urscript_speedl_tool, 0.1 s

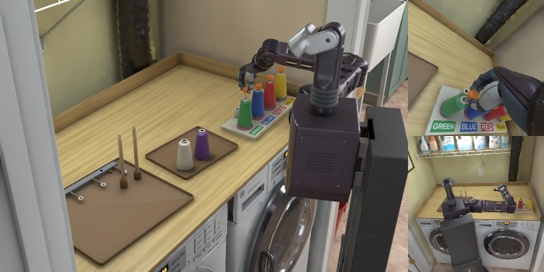R 146 881 1769, -3 100 1, -55 -3 84, 16, tips 13 25 104, 20 53 105, 5 54 105, -8 36 47, -18 35 43. Base. Camera 1054, 0 52 85, 100 0 0

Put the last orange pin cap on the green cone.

speedl(in_tool([0.000, 0.000, 0.000, 0.30, 0.11, 0.02]), a=5)
rq_move(250)
set_thumb([0.000, 0.000, 0.000])
set_index([0.000, 0.000, 0.000])
set_middle([0.000, 0.000, 0.000])
set_ring([0.000, 0.000, 0.000])
set_little([0.000, 0.000, 0.000])
set_base([0.000, 0.000, 0.00])
